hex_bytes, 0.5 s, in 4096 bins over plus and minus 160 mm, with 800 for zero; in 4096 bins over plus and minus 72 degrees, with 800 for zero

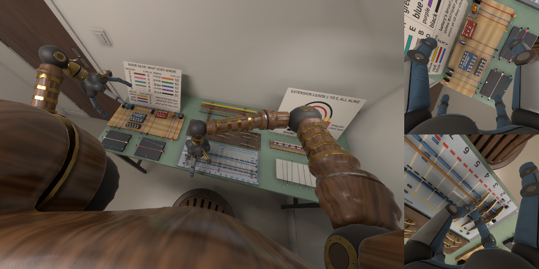R -25 772 307, -3 100 0, -97 -2 23, 0, tips 0 -9 179, 131 0 168, 0 9 180, -132 0 168. L -486 572 561, 32 94 13, 79 -18 -59, 195, tips 0 110 179, 110 0 179, 0 -110 179, -110 0 179. Base. Camera 1635, 0 87 50, 100 0 0

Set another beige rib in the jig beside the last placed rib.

7FC7FB859800800800FFC800800800800800800800800800800800800800800800800800800000800800800800800800800800800800800800800800800
